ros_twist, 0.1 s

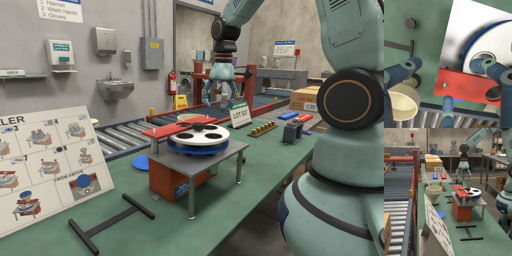R 348 -202 269, 1 2 -100, 52 85 2, 76, tips 0 -50 146, 38 22 147, -39 22 147. Base. Camera 101 548 426, 41 -86 -30, -90 -44 2

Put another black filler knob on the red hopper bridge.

twist: {linear: {x: -0.100, y: -0.183, z: -0.102}, angular: {x: -0.01, y: 0.02, z: 0.53}}
gripper: {position: 0.069}
thumb: {thumb_x: 0.000, thumb_y: 0.014, thumb_z: -0.005}
index: {index_x: -0.047, index_y: -0.026, index_z: -0.010}
middle: {middle_x: 0.047, middle_y: -0.024, middle_z: -0.010}
cmd_vel: {linear: {x: 0.000, y: 0.000}, angular: {z: 0.00}}
